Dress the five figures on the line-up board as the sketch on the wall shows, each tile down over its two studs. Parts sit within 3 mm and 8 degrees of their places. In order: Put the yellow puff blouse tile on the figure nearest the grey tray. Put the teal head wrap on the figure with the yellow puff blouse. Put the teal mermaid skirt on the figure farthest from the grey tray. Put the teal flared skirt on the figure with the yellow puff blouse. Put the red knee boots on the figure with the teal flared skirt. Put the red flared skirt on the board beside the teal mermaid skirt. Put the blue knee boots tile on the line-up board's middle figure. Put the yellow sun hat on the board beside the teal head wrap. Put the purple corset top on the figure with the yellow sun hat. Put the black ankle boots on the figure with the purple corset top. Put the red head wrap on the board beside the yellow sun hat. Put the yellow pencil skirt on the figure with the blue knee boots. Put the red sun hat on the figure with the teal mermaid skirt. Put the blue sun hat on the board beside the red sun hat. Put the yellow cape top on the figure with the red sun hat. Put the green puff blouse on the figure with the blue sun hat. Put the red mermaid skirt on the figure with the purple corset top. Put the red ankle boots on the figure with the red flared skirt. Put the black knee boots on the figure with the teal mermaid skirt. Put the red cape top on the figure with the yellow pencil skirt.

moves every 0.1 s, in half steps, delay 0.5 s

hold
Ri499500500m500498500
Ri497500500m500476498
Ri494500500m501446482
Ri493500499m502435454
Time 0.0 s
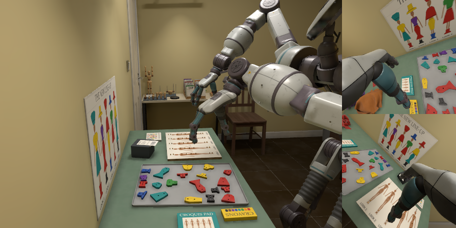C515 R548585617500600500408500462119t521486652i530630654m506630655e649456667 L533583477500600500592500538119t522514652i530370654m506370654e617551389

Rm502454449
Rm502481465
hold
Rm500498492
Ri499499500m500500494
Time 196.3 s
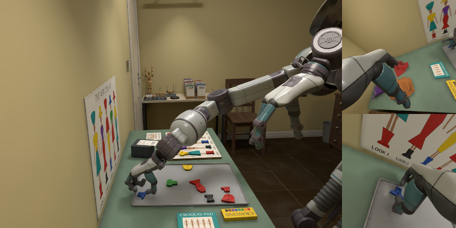C515 R464658499497600501404497528022t525528633i525588635m509554593e562577580 L568562411497600499593503536119t522514652i530370654m506370654e677532343

R508502499t500503500i501497499m500500499
R512500498i500498500m500500501
R510500499t500501500m499500500
R508502497m500500501
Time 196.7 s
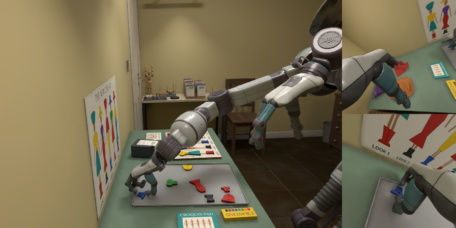C515 R464659499497600501404497528022t525528633i525588635m509554593e562578580 L568562411497600499593503536119t522514652i530370654m506370654e677532343

R503504497i500499500
Rt500501500i500500501
Ri500501500
Ri500501500
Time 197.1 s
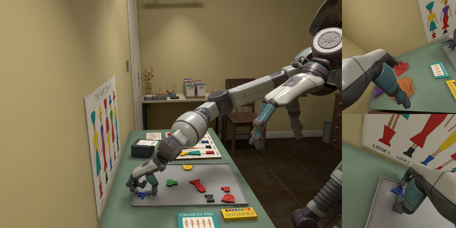C515 R465659499497600501404497528019t524530633i525585635m509554592e562578580 L568562411497600499593503536119t522514652i530370654m506370654e677532343

Rt500503500i501496499
Rt500505500i501495500
Ri501495500
Ri500495500
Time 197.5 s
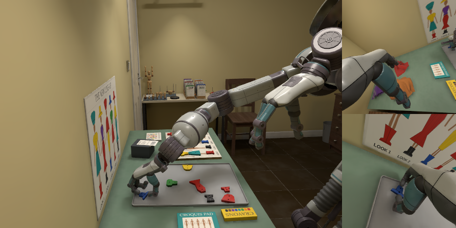C515 R466660498497600501404497528018t524531633i525585636m509554593e562578580 L568562411497600499593503536119t522514652i530370654m506370654e677532343

Rt500499499i500498499m500500499
Rt500502498i500497498m500500496
Rt501505498i501495498
Ri501496498m500500496
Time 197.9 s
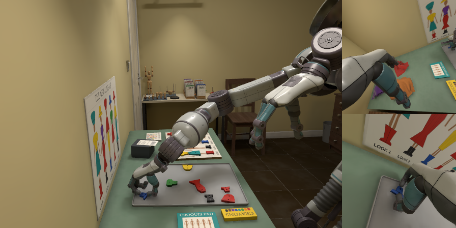C515 R466660498497600501404497528013t524534633i526582635m509554593e562578580 L568562411497600499593503536119t522514652i530370654m506370654e677532343

Rt501506498i501494498m500500496
Rm500500496
Rm500500496
Rm500500496
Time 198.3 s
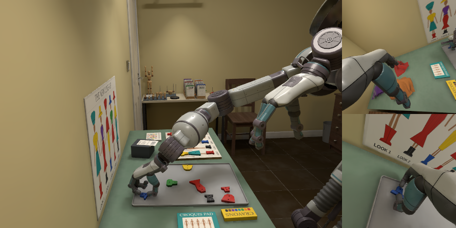C515 R466660498497600501404497528013t524534633i526581635m509554591e562578580 L568562411497600499593503536119t522514652i530370654m506370654e677532343

hold
R498498501m500500496
R498488501
R501476502
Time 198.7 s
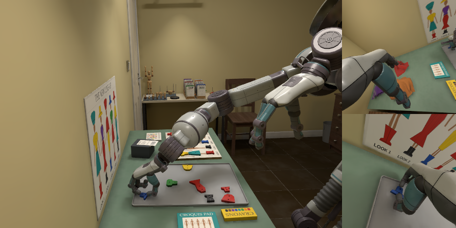C515 R466660498497600501404497528013t524534633i526581635m509554586e562578580 L568562411497600499593503536119t522514652i530370654m506370654e677532343

R502458506498498501500m500501498e493476522
R505444515e493468534
R513434542500498500500e499464562
R524436568501496497500e506466589
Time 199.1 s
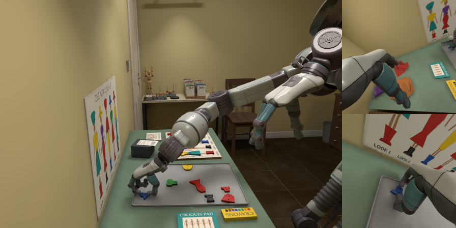C515 R466660498497600501404497528013t524534633i526581635m509554581e562578580 L568562411497600499593503536119t522514652i530370654m506370654e677532343

R531450593499496498500e516472611
R533462605499494498500e525476618
R534474613499494498500e535480617
R534484613499494498500e540484613
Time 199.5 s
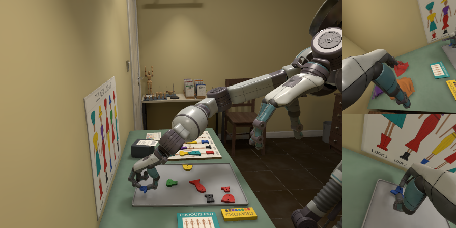C515 R467651500496600501404496527013t524534633i526581635m509555578e561574585 L568562410497600499593503536119t522514652i530370654m506370654e677533343

R533492616499494498500e548488610
R533500616499494498500e550488605
R528498615499494498500e555484599
R528500615499494498500e557484594
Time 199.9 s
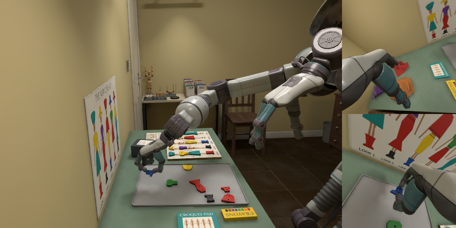C515 R474640521496600501403496523013t524534633i526581635m509555578e566568610 L568562411497600499593503536119t522514652i530370654m506370654e677533343

R528500615e562484590
R527500616499494498500e564484585
R525500616500494500500e568482582
R523502617500494500500e567482576
